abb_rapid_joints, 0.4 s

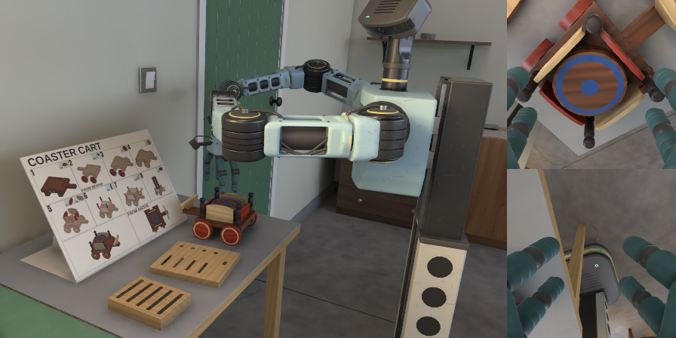R joints 110 36 -120 78 -70 77 -37, 561 -224 158, 1 -1 -100, -30 -95 0, 47, tips 19 -32 131, 19 32 131, -19 31 131, -19 -31 131. L joints 87 25 -85 92 -93 94 21, 480 60 157, 0 0 -100, 69 -72 0, 94, tips 19 55 131, 19 -55 131, -19 -55 131, -19 55 131. Torso joints 680. Base. Camera 91 1117 533, 26 -92 -28, -96 -28 5
T_ROB_R: MoveAbsJ [110.5,35.5,-119.5,77.9,-70.5,76.9,-36.6], vmax, fine, tool0;
T_ROB_R: g_MoveTo 46.9;
T_ROB_R: Set_thumb [18.5,-31.6,131.3];
T_ROB_R: Set_index [18.6,31.6,131.4];
T_ROB_R: Set_middle [-18.6,31.0,130.8];
T_ROB_R: Set_ring [-18.6,-31.5,131.2];
T_ROB_L: MoveAbsJ [87.0,25.2,-84.6,92.2,-92.9,94.2,20.6], vmax, fine, tool0;
T_ROB_L: g_MoveTo 93.7;
T_ROB_L: Set_thumb [18.7,54.9,130.9];
T_ROB_L: Set_index [18.6,-55.0,131.3];
T_ROB_L: Set_middle [-18.6,-54.7,131.3];
T_ROB_L: Set_ring [-18.6,54.8,131.3];
Set_torso [679.6];
Set_base [0.0,0.0,0.0];

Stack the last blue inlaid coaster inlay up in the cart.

T_ROB_R: g_MoveTo 46.8;
T_ROB_R: Set_index [18.6,31.5,131.5];
T_ROB_R: Set_middle [-18.6,30.8,130.9];
T_ROB_R: Set_ring [-18.6,-31.4,131.2];
T_ROB_L: MoveAbsJ [97.0,22.4,-79.3,84.9,-84.9,103.8,18.0], vmax, fine, tool0;
T_ROB_L: g_MoveTo 94.0;
T_ROB_L: Set_thumb [18.7,55.1,130.9];
T_ROB_L: Set_index [18.6,-55.3,131.2];
T_ROB_L: Set_middle [-18.6,-54.8,131.2];
T_ROB_L: Set_ring [-18.6,54.9,131.2];
Set_base [0.0,-0.1,0.0];
